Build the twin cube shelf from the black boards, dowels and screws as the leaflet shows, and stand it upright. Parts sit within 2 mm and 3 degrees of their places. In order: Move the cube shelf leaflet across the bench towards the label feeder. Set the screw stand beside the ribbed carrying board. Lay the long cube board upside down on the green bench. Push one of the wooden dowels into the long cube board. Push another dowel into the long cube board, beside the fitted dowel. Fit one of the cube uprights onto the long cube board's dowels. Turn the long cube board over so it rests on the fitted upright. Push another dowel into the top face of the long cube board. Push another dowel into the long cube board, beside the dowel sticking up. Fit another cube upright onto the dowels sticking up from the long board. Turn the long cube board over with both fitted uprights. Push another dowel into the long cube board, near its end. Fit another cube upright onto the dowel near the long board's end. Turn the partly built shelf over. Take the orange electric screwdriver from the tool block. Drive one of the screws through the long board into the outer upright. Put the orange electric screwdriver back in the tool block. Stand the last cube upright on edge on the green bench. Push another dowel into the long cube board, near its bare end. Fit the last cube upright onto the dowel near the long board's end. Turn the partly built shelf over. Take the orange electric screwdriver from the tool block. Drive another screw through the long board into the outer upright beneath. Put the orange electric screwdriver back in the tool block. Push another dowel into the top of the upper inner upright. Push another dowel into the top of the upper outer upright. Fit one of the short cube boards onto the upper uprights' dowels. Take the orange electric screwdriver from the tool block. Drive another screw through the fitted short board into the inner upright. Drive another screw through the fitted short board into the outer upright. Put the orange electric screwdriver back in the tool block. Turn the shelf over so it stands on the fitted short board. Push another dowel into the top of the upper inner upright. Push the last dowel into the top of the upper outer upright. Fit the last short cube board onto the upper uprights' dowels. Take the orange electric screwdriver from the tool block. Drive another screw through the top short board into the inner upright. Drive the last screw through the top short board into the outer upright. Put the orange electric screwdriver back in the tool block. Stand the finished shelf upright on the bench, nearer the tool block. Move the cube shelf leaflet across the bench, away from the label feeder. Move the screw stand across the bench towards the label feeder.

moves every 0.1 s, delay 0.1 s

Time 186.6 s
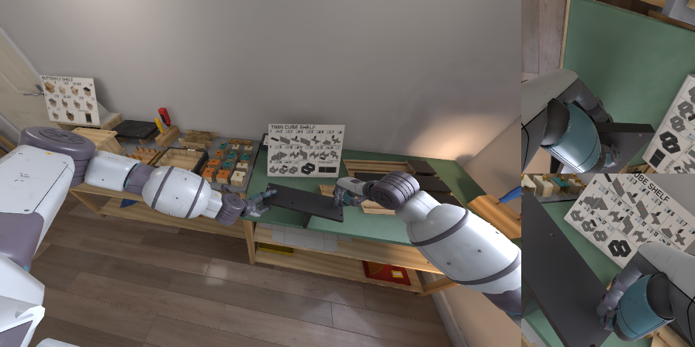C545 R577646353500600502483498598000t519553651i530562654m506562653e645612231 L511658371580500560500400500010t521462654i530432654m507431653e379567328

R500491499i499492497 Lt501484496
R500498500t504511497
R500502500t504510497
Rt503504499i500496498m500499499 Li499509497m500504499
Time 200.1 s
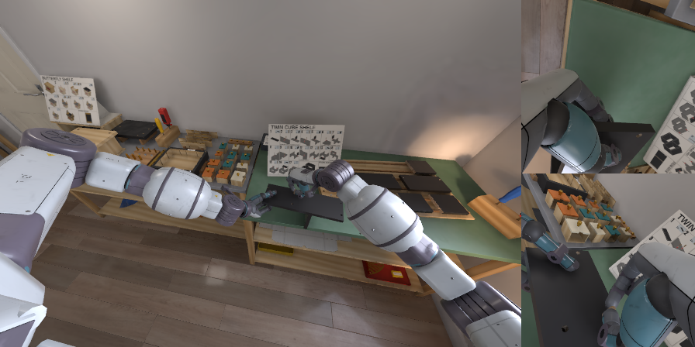C545 R537653373496600508450491586000t524546633i527568635m509556579e623625259 L511659370580500560500400501009t522461654i530433654m507432653e379568328

R500512500
R500513500 Li499525488m500512494
R500513500 L501497501
R500513500
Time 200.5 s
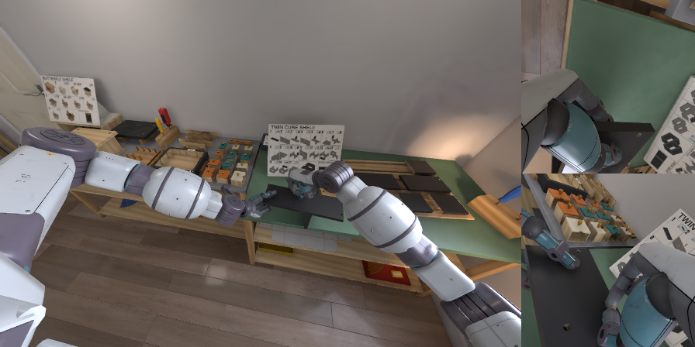C545 R537654373496600509450490586000t524546632i527569635m509556579e622626259 L511659371580501560500400501009t522461654i530432654m507431653e379567328

R500512500 L501496501
L501497501i502524489
R499507500 L501498501
R499503500 L501499501
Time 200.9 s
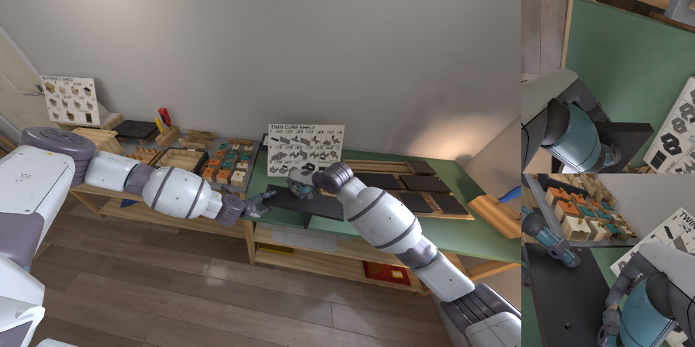C545 R537655373496600509450490586000t524546632i527569635m509556579e622626259 L511658371580501560501400501008t521461654i527432654m506431653e379567328

R499499500 L501500500
R499497500 L501501500
R499497500
hold
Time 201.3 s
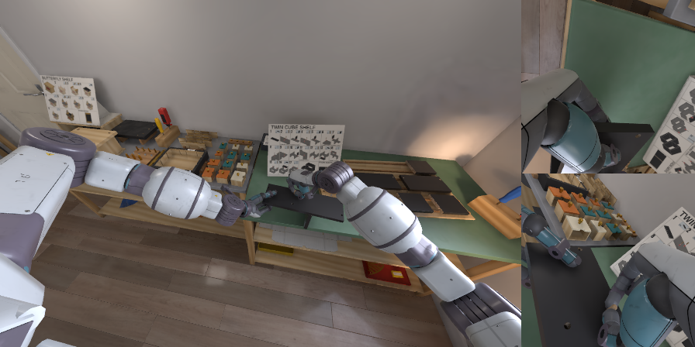C545 R537655373496600508450491586000t524546633i527568635m509556579e622625259 L511658370580500560500400500009t520461654i527433654m506432653e379567328

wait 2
Rt502515492i503486492 Lt504469489i502520491
Rt501505498i501495498 Lt503474491i502517493m501510495
Rt500499500i500501500 Lt502477493i502515494m501509496
Lt501480494i501514494m501508496
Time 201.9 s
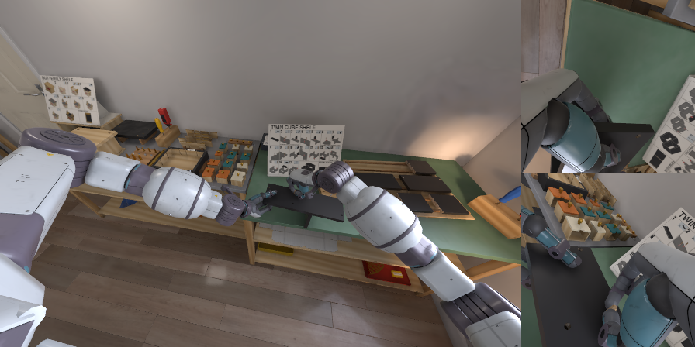C545 R537655373496600508450491586000t523546633i527568636m509556579e622625259 L511658370580500560500400500009t521462654i528433654m506432653e379567328

Rt501499500 Lt501481495i500513495m500507497
Ri500501499 Lt501482495i500512495m500506497
Rt501497499i500503499 Lt501483495
Rt500495499i499506499m500499504
Ri499505500m500500507 Lt500483496m500505498
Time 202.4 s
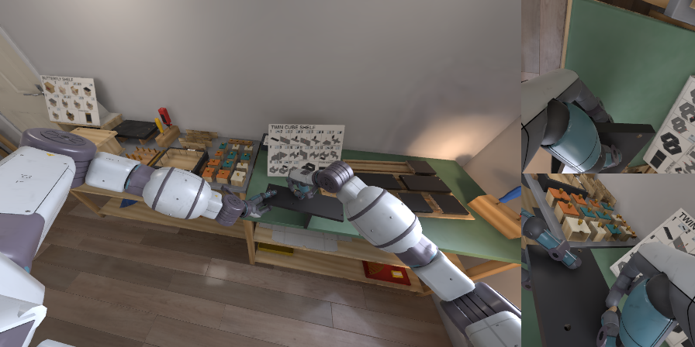C545 R536654373496600508450491586001t524543633i527572635m509556579e622625259 L511659370580500560500400500010t521463654i530433654m506432653e379568328

Rt500499500m500500507 Lt500484496i499511496
R500500500m500500507
R500499500m500499506
R500498500
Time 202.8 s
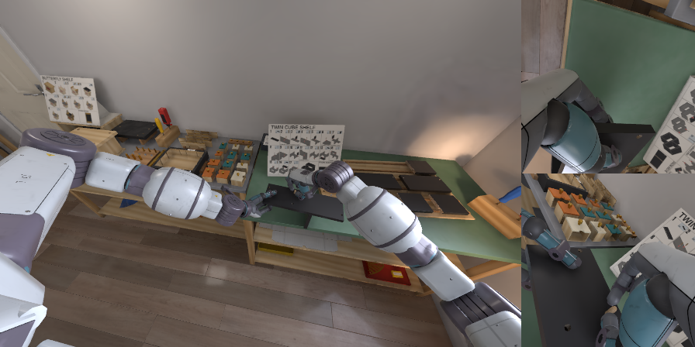C545 R536654373496600508450491586005t524541633i526576635m509555589e622625259 L511659370580500560500400500010t521463654i529433654m506432653e379568328

R500494500m500499504
R500490500m500500502
R501483501
R503478502500501500500
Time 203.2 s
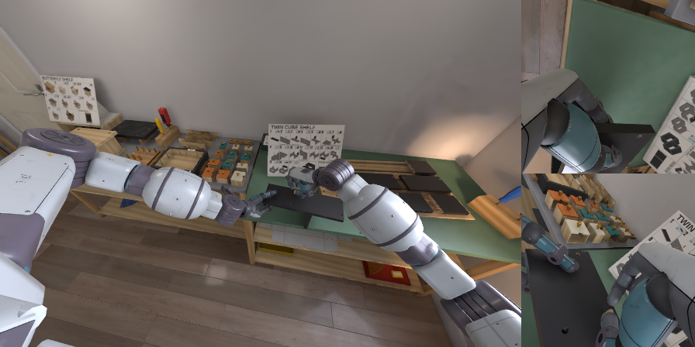C545 R536650373496600508450491586004t524541633i526576635m509554593e623624260 L511659370580500560500400500010t521463654i529433654m506432653e379568328

R507477504500505500500
R512481506499509500500
R518488510499513500500
R522495513500515500500
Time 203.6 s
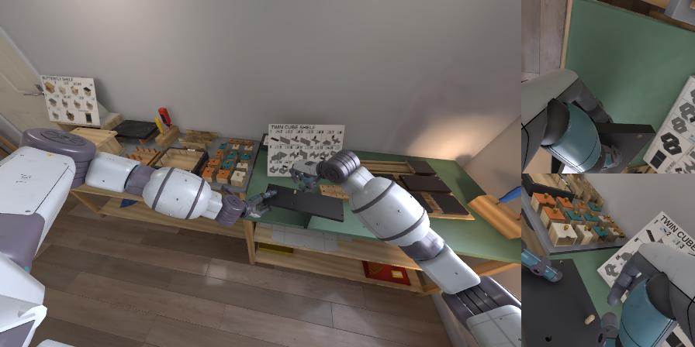C545 R541642376497600508460491591004t524541633i526576635m509555593e623623262 L511659370580500560500400500010t521463654i529433654m506432653e379568328

R525502514500517499500
R525504514500518499500
R525506515499519500500
R526509515500519500500
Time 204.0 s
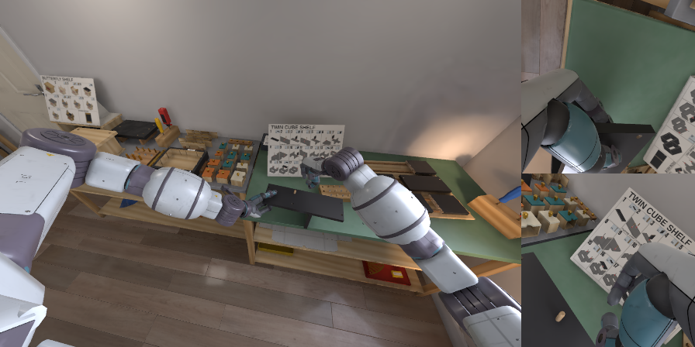C545 R550643381498600508481492598004t524541633i526576635m509555593e622624262 L511659370580500560500400500010t521463654i529433654m506432653e379568328

R526511514500518499500e495504501
R526513514500518499500e494504502
R526513515500518499500e491505503 Lt501484496i500510496m500504498
R526515515500519499500e489506503
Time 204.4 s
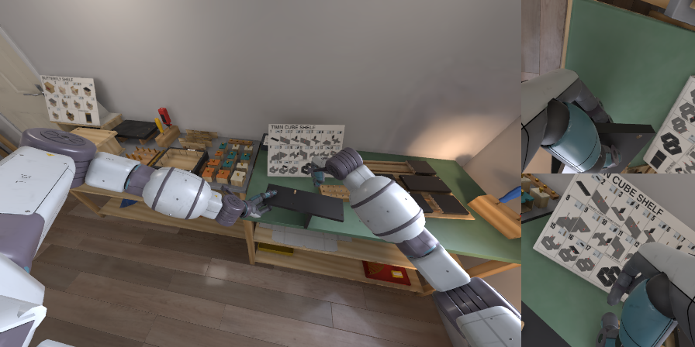C545 R561648387499600507506493600004t524541633i526576635m509555593e620626262 L511659370580500560500400500010t521463654i529433654m506432653e379568328

R526516514500519499500
R525517514500518499500
R525517514499518499500
R526516515500518499500
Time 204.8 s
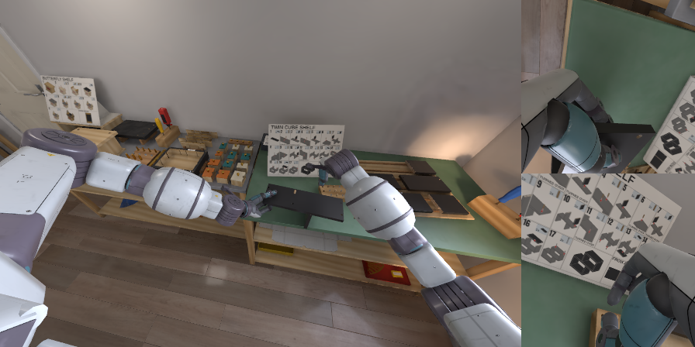C545 R571654393501600506532494595004t524541633i526576635m509555593e615628264 L511659371580500560500400500010t521463654i529433654m506432653e379568328

R526515515500519499500
R526515515500519499500
R525514515500518499500
R524515514500517499500
